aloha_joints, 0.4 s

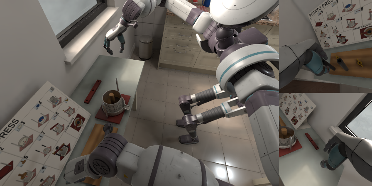R joints 143 49 -96 115 74 -69 56, 744 -106 235, 0 0 -100, 96 26 0, 42, tips 21 27 153, 29 89 154, 5 89 155. L joints -40 103 75 99 68 -60 44, 776 558 123, 0 1 -100, -96 -27 0, 28, tips 21 -33 153, 30 -82 155, 6 -82 154. Torso joints 287. Base. Camera 587 640 715, -1 -64 -77, -100 -2 2
[-0.696, 1.790, 1.302, 1.727, 1.184, -1.040, 0.768, 0.24, 0.021, -0.033, 0.153, 0.030, -0.082, 0.155, 0.006, -0.082, 0.154, 2.502, 0.848, -1.670, 2.006, 1.284, -1.207, 0.976, 0.35, 0.021, 0.027, 0.153, 0.029, 0.089, 0.154, 0.005, 0.089, 0.155, 0.287, 0.000, 0.000, 0.000]

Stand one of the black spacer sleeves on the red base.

[-0.699, 1.789, 1.297, 1.727, 1.179, -1.031, 0.772, 0.24, 0.022, -0.034, 0.153, 0.030, -0.081, 0.155, 0.006, -0.082, 0.154, 2.502, 0.848, -1.670, 2.006, 1.284, -1.207, 0.976, 0.35, 0.021, 0.027, 0.153, 0.029, 0.089, 0.154, 0.005, 0.089, 0.155, 0.287, 0.000, 0.000, 0.000]
